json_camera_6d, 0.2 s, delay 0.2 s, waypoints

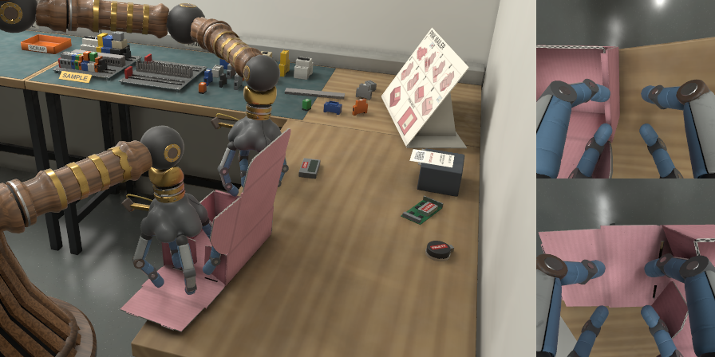R -174 195 1291, 9 89 44, 94 -22 27, 81, tips 0 -52 178, 50 -1 178, -1 49 178, -52 0 178. L -39 24 1521, -9 93 35, -36 -36 86, 66, tips 0 43 179, 43 0 178, 0 -43 179, -44 1 179. Base. Camera 1707, 2 -87 -49
{"right": {"position": [-0.174, 0.195, 1.291], "rotation": [-0.335, -0.389, 0.858, 0.938, -0.220, 0.267], "gripper": 0.081, "thumb": [0.000, -0.052, 0.178], "index": [0.050, -0.001, 0.178], "middle": [-0.001, 0.049, 0.178], "ring": [-0.052, 0.000, 0.178]}, "left": {"position": [-0.039, 0.024, 1.521], "rotation": [-0.930, 0.048, -0.365, -0.357, -0.358, 0.863], "gripper": 0.066, "thumb": [0.000, 0.043, 0.179], "index": [0.043, 0.000, 0.178], "middle": [0.000, -0.043, 0.179], "ring": [-0.044, 0.001, 0.179]}, "base": [0.000, 0.000, 0.000]}

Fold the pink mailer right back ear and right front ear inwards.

{"right": {"position": [-0.167, 0.188, 1.303], "rotation": [-0.337, -0.387, 0.858, 0.938, -0.220, 0.269], "gripper": 0.092, "thumb": [0.000, -0.057, 0.179], "index": [0.058, 0.001, 0.179], "middle": [0.001, 0.058, 0.179], "ring": [-0.056, 0.000, 0.179]}, "left": {"position": [-0.043, 0.033, 1.528], "rotation": [-0.936, 0.061, -0.348, -0.344, -0.375, 0.861], "gripper": 0.069, "thumb": [0.000, 0.043, 0.179], "index": [0.057, 0.012, 0.183], "middle": [0.001, -0.045, 0.180], "ring": [-0.044, 0.001, 0.179]}, "base": [0.000, 0.000, 0.000]}
